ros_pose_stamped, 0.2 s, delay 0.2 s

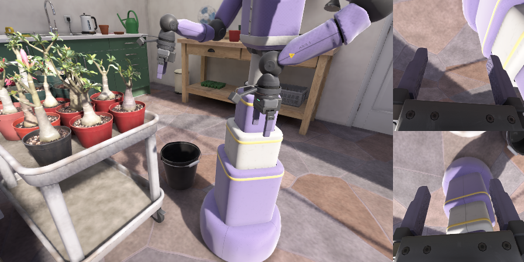R 385 -70 884, 20 -4 -98, -21 -98 0, 68. L 102 257 794, 0 0 -100, 0 -100 0, 68. Camera 381 780 1061, -14 -88 -45, -99 15 2
right_pose: {position: {x: 0.3846, y: -0.0704, z: 0.8840}, orientation: {x: 0.989, y: -0.104, z: 0.102, w: 0.012}}
right_gripper: {position: 0.0680}
left_pose: {position: {x: 0.1020, y: 0.2567, z: 0.7936}, orientation: {x: 1.000, y: 0.000, z: -0.001, w: 0.000}}
left_gripper: {position: 0.0680}

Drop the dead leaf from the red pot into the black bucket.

right_pose: {position: {x: 0.3854, y: -0.0707, z: 0.8832}, orientation: {x: 0.989, y: -0.105, z: 0.102, w: 0.013}}
left_pose: {position: {x: 0.1013, y: 0.2566, z: 0.7553}, orientation: {x: 1.000, y: 0.000, z: -0.001, w: 0.000}}
